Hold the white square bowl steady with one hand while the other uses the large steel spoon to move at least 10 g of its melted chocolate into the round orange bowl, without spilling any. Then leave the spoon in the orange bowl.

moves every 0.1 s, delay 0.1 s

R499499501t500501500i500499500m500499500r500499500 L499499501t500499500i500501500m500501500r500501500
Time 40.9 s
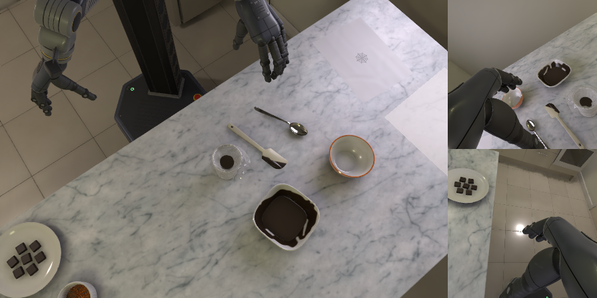C570 R404682346522596482404518478096t515488623i521606624m504606625r487607622l472604602e430663432 L514660361497598482439513578096t515512623i521394624m504394625r487393622l472396602e536664438

R497500501500498501500t500509501i500491501m500491500r500491500l500493504 L499502498500499499500t500491501i500509501m500509500r500509500l500507504
R495502501499494503500t500511501i500487501m500488500r500488500l500491505 L498506493499498498500t500489501i500513501m500512500r500512500l500509505
R491505501498488507500t500515501i500486501m500488500r500488500l501491504 L497514483498496497500t500485501i500514501m500512500r500512500l501509504
R487507501497482511500t500513500i500488500m500488500r500488500l501490504 L497523473497493496500t500487500i500512500m500512500r500512500l501510504
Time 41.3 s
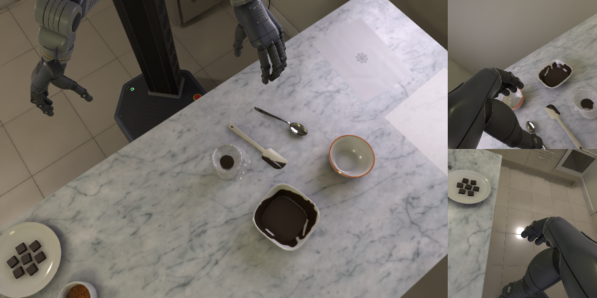C570 R403683346520596482405514472083t515498624i521594625m504596625r488597622l472597606e430664433 L514662358500598481437514576083t515502624i521406625m504404625r487403622l472403606e536665436

R483509501496477514500t500512500i500489500m500488500r500488500l500492502 L497529465496492495500t500488500i500511500m500512500r500512500l500508502
R481510502494474515500t500513500i500489500m500488500r500488500l500487502e494529521 L497533460496491493500t500487500i500511500m500512500r500512500l500513502e496508474
R480511502492473515500t500512500i500488500m500488500r500488500l500487500 L497535458496490493500t500488500i500512500m500512500r500512500l500513500e495506470
R479512503490473514500t500510500i500489500m500488500r500488500l500488500 L497535458496490493500t500490500i500511500m500512500r500512500l500512500e492508466
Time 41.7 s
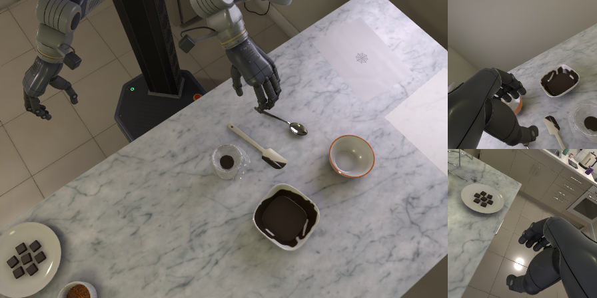C570 R396687346508598481417496444057t515511624i521582626m504583625r488583622l472586609e428675439 L514674344508597478431522569056t515489624i521418626m504417625r488416622l472414609e534669427

R479512503489472513500t500508500i500494500m500495500r500495500l500496500 L497536459496490493500t500492500i500506500m500505500r500505500l500504500e488509463
R479512503488472512500t500502500i500496500m500495500r500495500l500496500 L497536459497489492500t500498500i500504500m500505500r500505500l500504500e486510462
R478512503487474511500t500503500m500497500 L498536459497490492500t500497500m500503500e483510462
R479512503486475509500t500503499i500496499e457550512 L499535460497491492500t500497499i500504499e481509463
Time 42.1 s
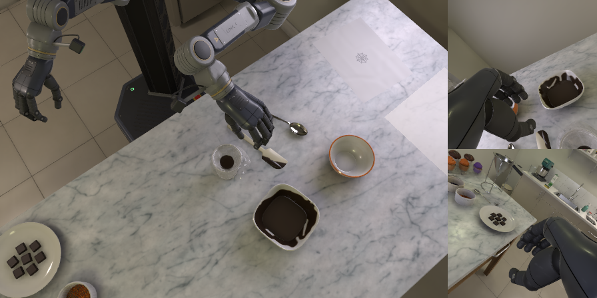C570 R386693347498594465455468417036t515522624i521571626m504573625r488573622l472574609e420691449 L513692323524594476423534555035t515478624i521429626m504428625r488427622l472426609e530672411

R480511503486475507500t500502500i500499500e445553508 L499533463498491493500t500498500i500501500e479509465
R481510503486476505500i500501500 L499531466498491494500i500499500e477508466
R482510503487477503500e428540510 L500530468498491494500e475507469
R484510503488479502500i500501500e436527511 L501528472498493494500i500499500e475507472
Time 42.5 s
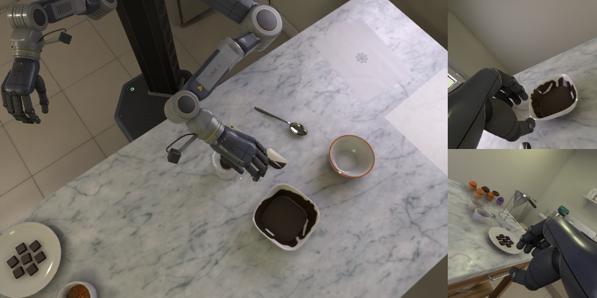C570 R378698347504584447491447416032t515524624i521570625m504571625r488571622l472573609e397713455 L513706307536590477421543543031t515476624i521430625m504430625r488429622l472427609e520676396

R485508502489481501500e460514509 L501526475499494495500e476506476
R486507502490482500500e485504504 L503526476499494496500e475505476
R485508502489482499500e492502499 L505527476499495496500
R484509502488481499500e486504494 L505529477499496497500
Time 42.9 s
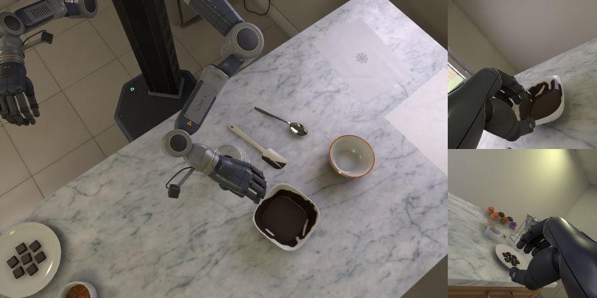C570 R372701347519575437516434426032t515524624i521570625m504571625r488571622l472573609e379720459 L514718295545587480420549535032t515476624i521430625m504430625r488429622l472427609e509678385

R484508502489483499500e481506490 L504527480499497498500
R487505501491487498500e482505491 L504519486
R492503502495492498500e486503494 L503511494500499500500
R497501503498496499500e492501498 L502504499
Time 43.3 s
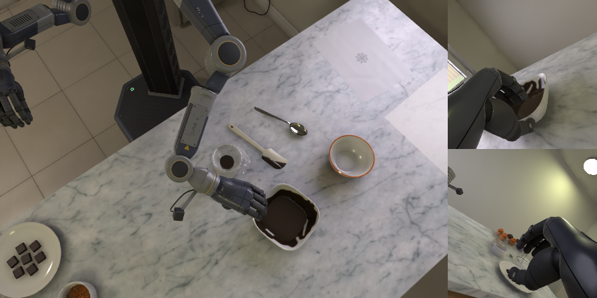C570 R366704347535565432529424442032t515524624i521570625m504571625r488571622l472573609e373722456 L516728287548586481421552532032t515476624i521430625m504430625r488429622l472427609e499680378

L501501501
hold
hold
hold
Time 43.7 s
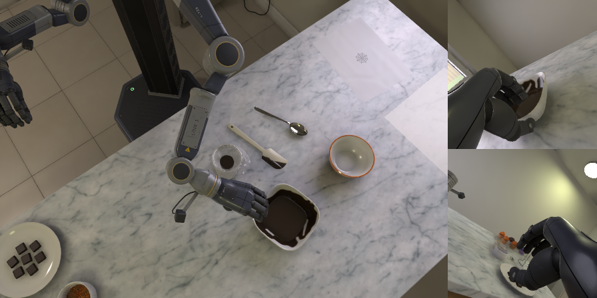C570 R366704347536564433530423443032t515524624i521570625m504571625r488571622l472573609e372722455 L516729287548586481420551532032t515476624i521430625m504430625r488429622l472427609e497680377

hold
R499499502 L498498502
hold
L499498502
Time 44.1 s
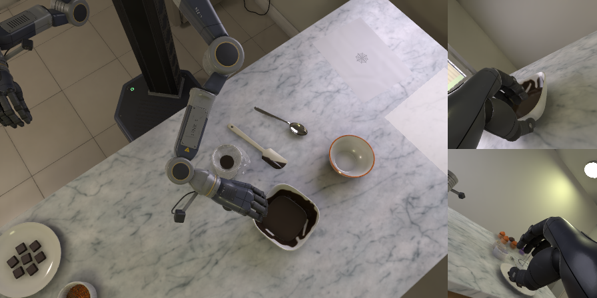C570 R366704347536564433530424443032t515524624i521570625m504571625r488571622l472573609e371722455 L516729287548586481420551532032t515476624i521430625m504430625r488429622l472427609e497680377

L500498502
hold
Lr500501500
L500502502
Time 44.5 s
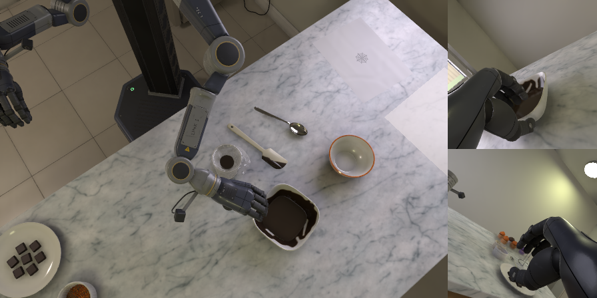C570 R366704347536564433530424443032t515524624i521570625m504571625r488571622l472573609e371722455 L516729287548586481420551532032t515476624i521430625m504430625r488429622l472427609e498680377

L501506502500501500500r500501500l500501500
L502510503500502500500t500499500i500501500m500501500r500501500
L503512503t500498500i500503500m500502500r500502500l500502500
L503512502t500494499l500502500
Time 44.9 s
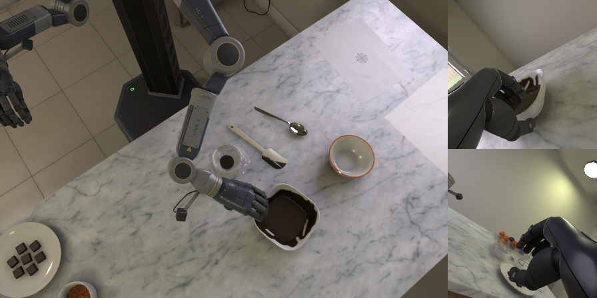C570 R366704347536564433530424443032t515524624i521570625m504571625r488571622l472573609e371722455 L517732287547586481421551533031t515476624i521430625m504430625r488430622l472428609e498682378

L503510501t500498500m500502500l500502500
L503507501t500495499i500503499r500501500
L502504501t500499500i500504500m500503500r500503500l500503500
L501502501t500497500i500504500m500505500r500505500l500505500
